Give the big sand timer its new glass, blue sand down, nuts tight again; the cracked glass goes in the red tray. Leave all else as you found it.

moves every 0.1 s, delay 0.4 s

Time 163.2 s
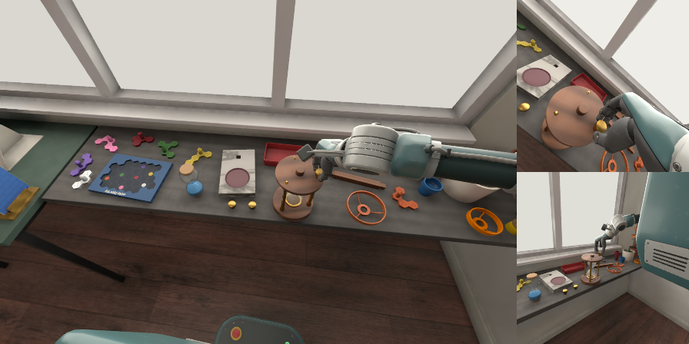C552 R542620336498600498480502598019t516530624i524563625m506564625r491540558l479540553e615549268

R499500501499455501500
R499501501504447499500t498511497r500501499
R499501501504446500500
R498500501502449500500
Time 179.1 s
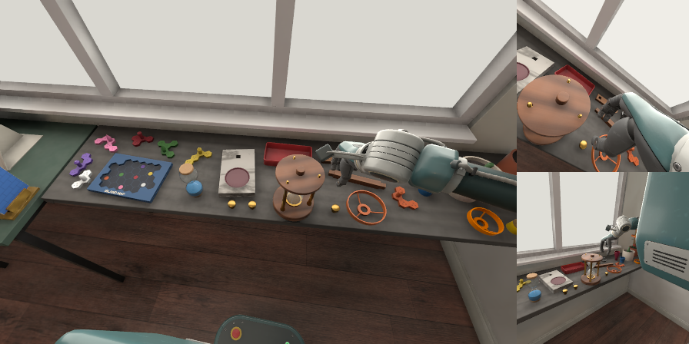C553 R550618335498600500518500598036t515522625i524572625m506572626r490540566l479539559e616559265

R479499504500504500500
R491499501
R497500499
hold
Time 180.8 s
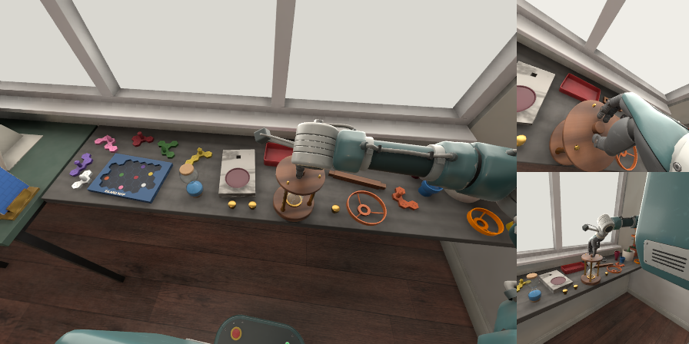C553 R531622340499600500535500593030t515524625i524569625m506570626r490540566l479539560e600563287

hold
Rt500506500i500495500m500494500
Rt500500499i500495500m500494500
Rt500499500i500495500m500494500
Ri500494500m500499500
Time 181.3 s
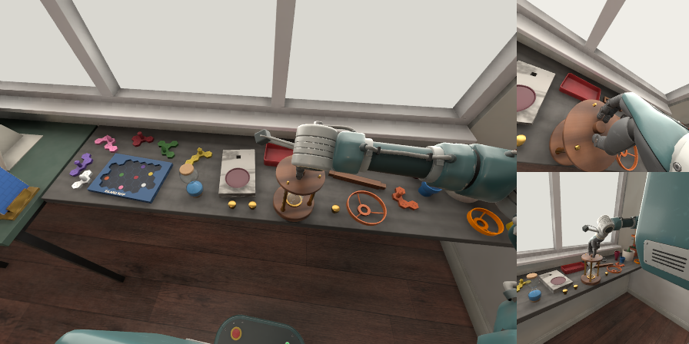C553 R531622340499600500535500593025t515527625i524567625m507567626r490540566l479539560e600563287

Rt500506499i499499500m500498499r500500499
R498500499t501513497i499499499m500497498r500500497l500500498
Rl501500497
Rt501510497i499497498r500500497
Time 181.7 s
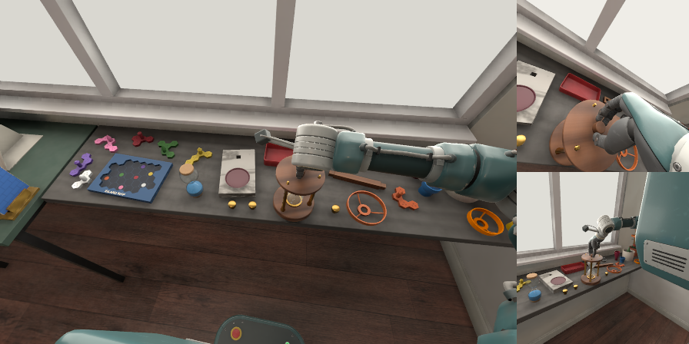C553 R531622340499600500536500593019t515527625i524560626m507561626r490540566l479539560e600563286

R499496499t501510498i499495499m499494498r500500497l501501497
R499491499r500500497
R499485499t501511498i499494499r500500497l500500498
R499483499t501511497r500500497l500500498e501488500
R497481500t501512496i499494498m500493497l500500498
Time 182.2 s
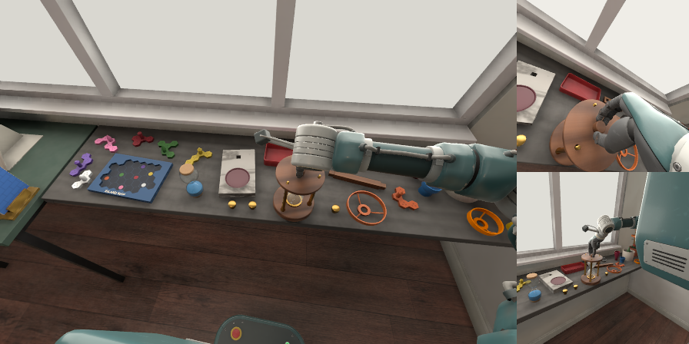C553 R531622340499600500535500593017t515530624i524562625m507562626r490540563l479539557e600563287

R493478501t501513496i499493498r500501497l500501498
R485484505l500501498
R473496511
R464508516r499501499l500501499
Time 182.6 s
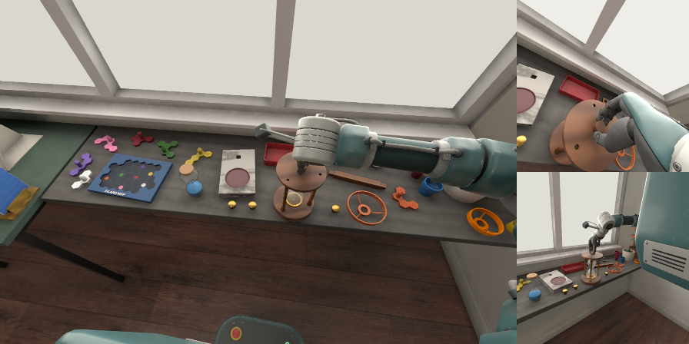C553 R531616340499600500536500593017t515530625i524562626m506562626r490540559l479540554e600559287

R459517518e463508525
R459521518
R459522517r500502499
R460524517
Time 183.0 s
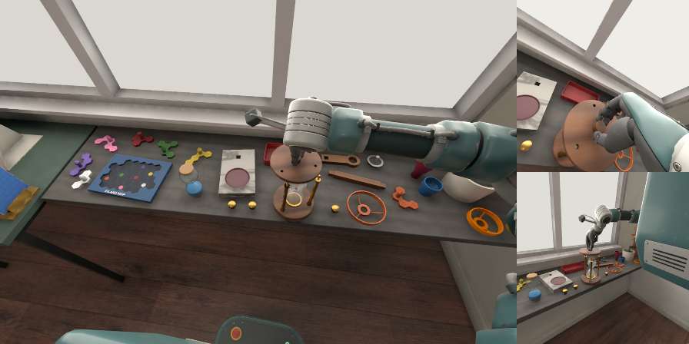C553 R523612344499600500535500594016t515530624i524562626m506561626r490541557l478541552e590559295

R460525517
R461527516e459516511
R464531515e458515509
R470535513
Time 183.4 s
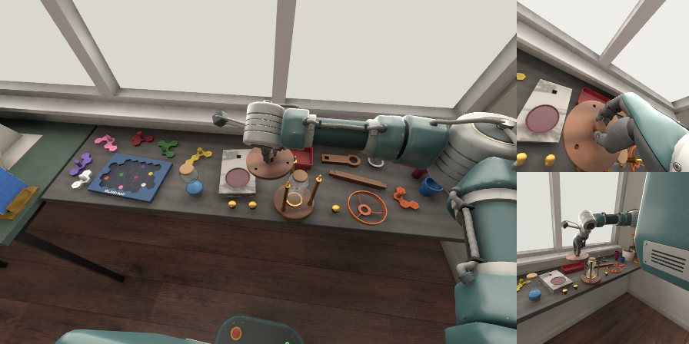C553 R506622352499600500536501593016t515530624i524562626m506561626r490543556l478542551e573564303

R478540510
R486538506
R494532502
R499523500e495511497
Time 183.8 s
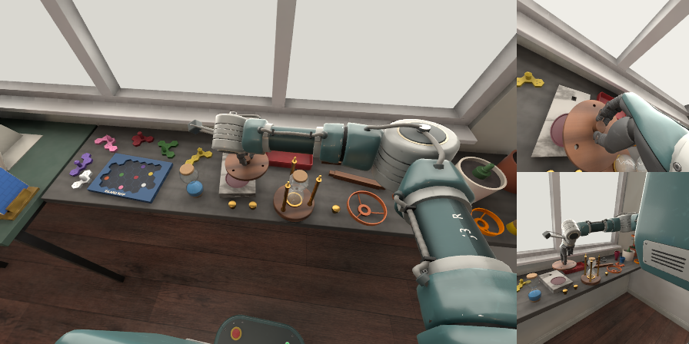C553 R490635359499600500536501593016t515530624i524562626m506561626r490543556l478542551e557572307

R501514499e497505499
R501507499
hold
hold
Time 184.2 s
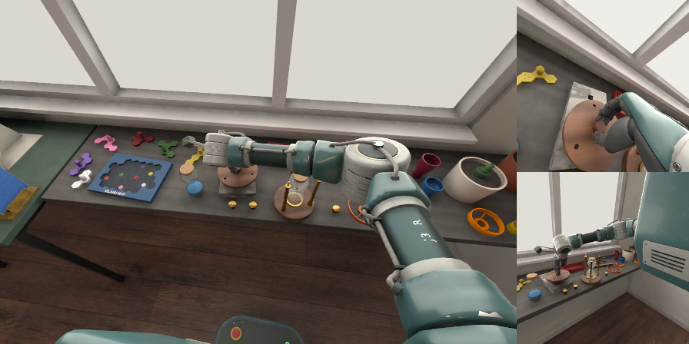C553 R485650362499600500535501594016t515530624i524562626m506561626r490543556l478542551e550580306

hold
R500500499t500513496i499493497
R500502500
R500503500
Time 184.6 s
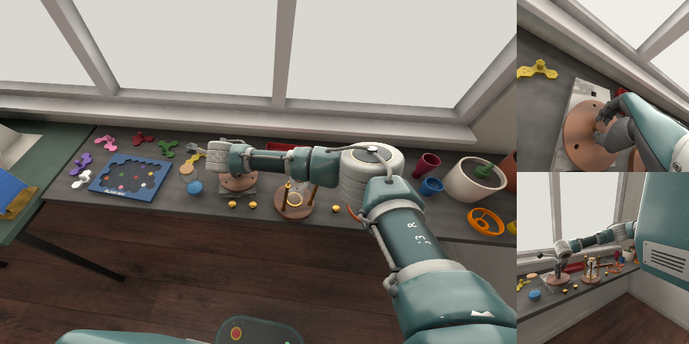C553 R485653362499600500535500594016t515530624i524562626m506561626r490543556l478542551e550581306

R499499499
hold
hold
hold
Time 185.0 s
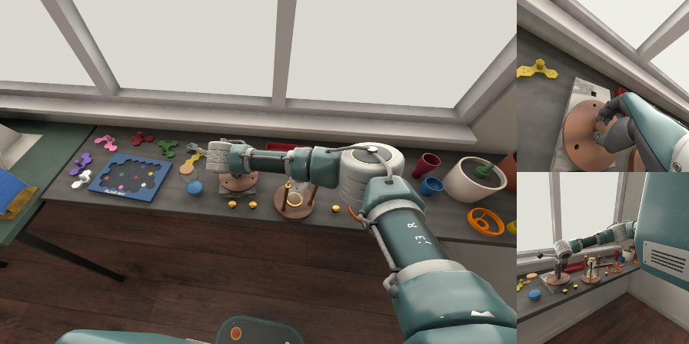C553 R485654362499600500535500594016t515530624i524561625m506561625r490543556l478542551e550581306

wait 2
Rt500510498i499495499m500495499
Rt500503499i500498499m500498499
Rt500499500i500501500m500501500
Rt500499500
Rt500499500i500502500m500502500
Rt500498500i500503500m500503500
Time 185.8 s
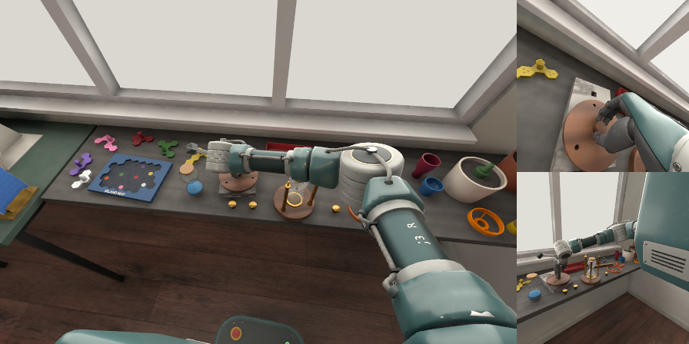C553 R485654362499600500535500594017t515529624i524561625m506561626r490543556l478542551e550581306

Rt500495500i500506500m500508500r500499501l500499501
Rt500490500i500511500m500512500r500499502l500500503
Rt500488500i500513500m500513500r500498506l500499504
Rt500492500r500499504l501497504
Rr500499506l501498504
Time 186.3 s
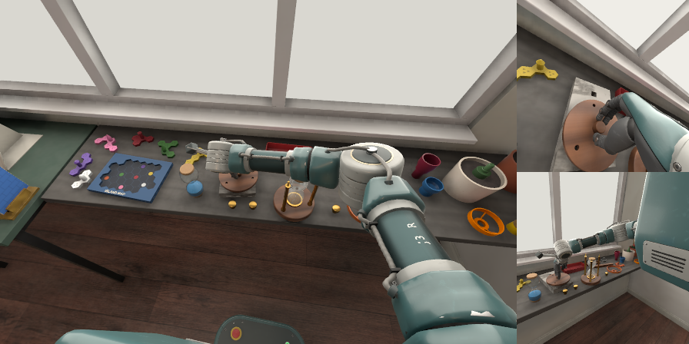C553 R485654362499600500535500594023t515527625i524564625m506565626r490543556l478542551e550581306

Rr500499505l501499504
hold
hold
R500498499r500500501
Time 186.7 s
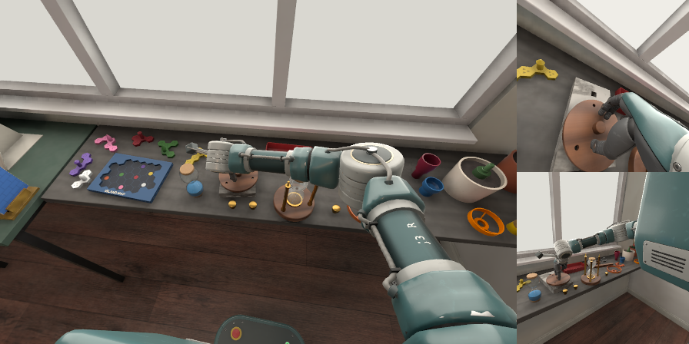C553 R485654362499600500535500594048t515515625i524578625m506579626r490541562l478539556e550581306

R500490499
R500480498
R504468496
R510460494e516478504
R519458490500501500500
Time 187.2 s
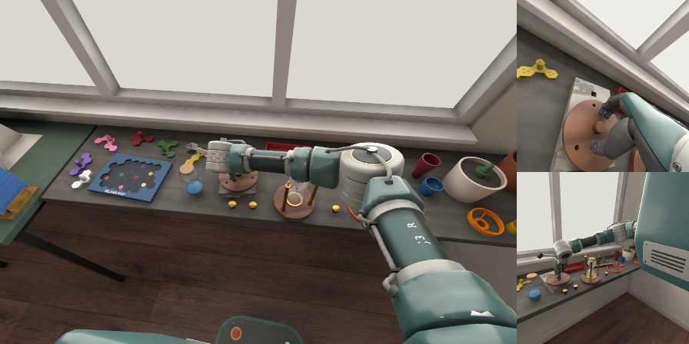C553 R485653362499600500535500594049t515515625i524579625m506579626r490540566l479539559e550580306

R528462486
R535468483
R539473481e541482490
R541476480
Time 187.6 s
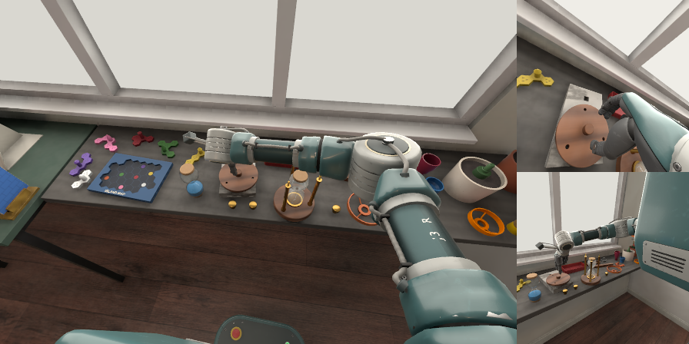C553 R488638360499600501536500593049t515515625i524579625m506579626r490540566l479539559e558572307

R541477480
R542479480499501499500
R541480480e541487477
R539485481e538489475
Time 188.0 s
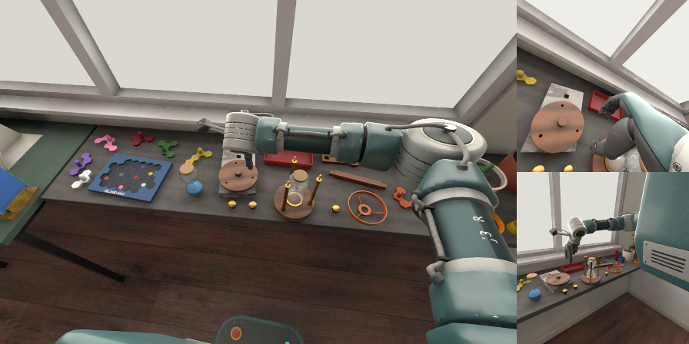C553 R504625353499600501536500593049t515515625i524579625m506579626r490540566l479539559e576564302

R536491483e535493474
R525502488e523499481
R513510493500500500500
R504508497
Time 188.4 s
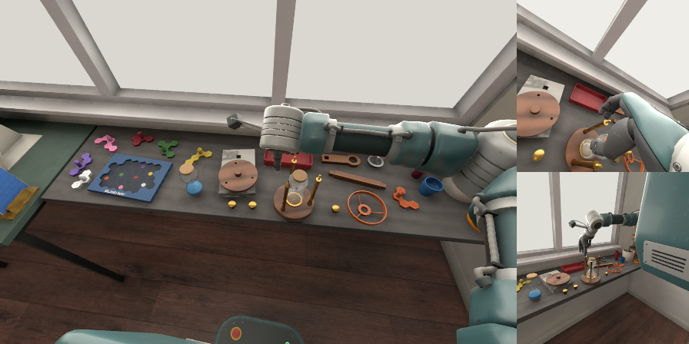C553 R522616344499600500537500593049t515515625i524579625m506579626r490540566l479539559e594559292

hold
hold
hold
R497508499
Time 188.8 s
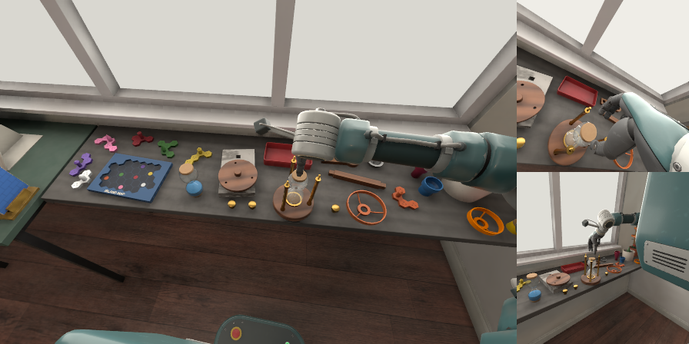C553 R532617340499600500537500593049t515515625i524579625m506579626r490540566l479539559e600560287

R495516499
R496519500
R498519500
R499516499
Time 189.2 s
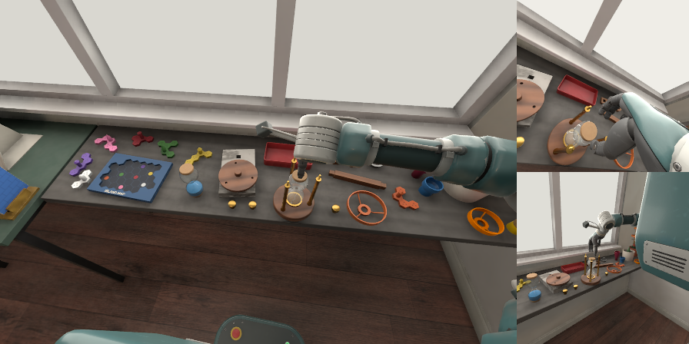C553 R532619340499600500537500593049t515515625i524579625m506579626r490540566l479539559e600561287

R499512499
R499506499
R499502499
hold
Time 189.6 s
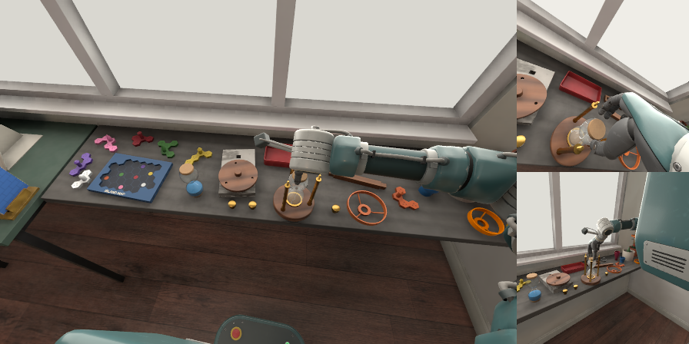C553 R531627340499600500537500593049t515515625i524579625m506579626r490540566l479539559e599565287

hold
Rt500503500i500497500m500496499
Rt500505500i500495500m500494499
Rt500505500
Rt500505500i500495500m500495500
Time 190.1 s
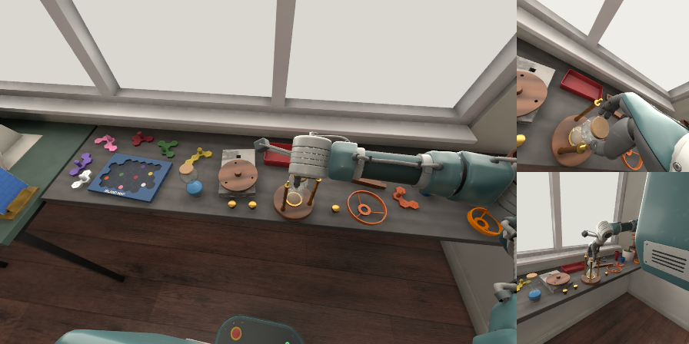C553 R531628340499600500537500593049t515515625i524579625m506579626r490540566l479539559e599566287

Rt500505500i500495500m500496500
Rt500500499i500495500m500499500
Rt500502499i499500500
Rt501507499i499499500m500498500r500500499
